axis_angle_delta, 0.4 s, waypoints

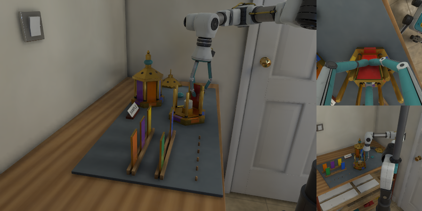R 328 -451 101, 9 1 -100, 15 99 3, 2, tips 0 -8 198, 5 1 199, -9 5 200. Base. Camera 915 326 441, -42 -82 -38, -89 45 2

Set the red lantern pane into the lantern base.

position: 0.0 0.0 -1.4; gripper: 0.0; thumb: 0.0 0.4 -0.1; index: -0.8 -0.3 -0.3; middle: 1.0 -0.5 -0.4
base: 0.0 0.0 0.0
